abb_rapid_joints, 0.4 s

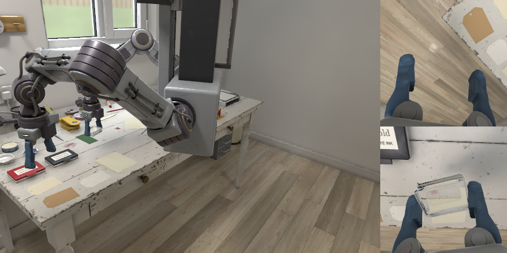R joints 132 -1 35 93 32 -39 16, 420 -83 257, 1 0 -100, -22 -97 -1, 59. L joints 153 40 33 104 71 -40 -43, 367 308 362, 0 0 -100, 0 -100 0, 72. Torso joints 476. Base. Camera -81 869 743, 10 -91 -41, -99 -13 6
T_ROB_R: MoveAbsJ [131.6,-0.9,34.5,92.7,32.2,-38.9,16.2], vmax, fine, tool0;
T_ROB_R: g_MoveTo 59.3;
T_ROB_L: MoveAbsJ [153.0,39.6,32.6,104.1,71.4,-40.4,-42.6], vmax, fine, tool0;
T_ROB_L: g_MoveTo 72.0;
Set_torso [475.9];
Set_base [0.0,0.0,0.0];

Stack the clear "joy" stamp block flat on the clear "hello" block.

T_ROB_R: MoveAbsJ [143.2,9.7,26.7,98.5,33.8,-44.9,7.6], vmax, fine, tool0;
T_ROB_R: g_MoveTo 49.9;
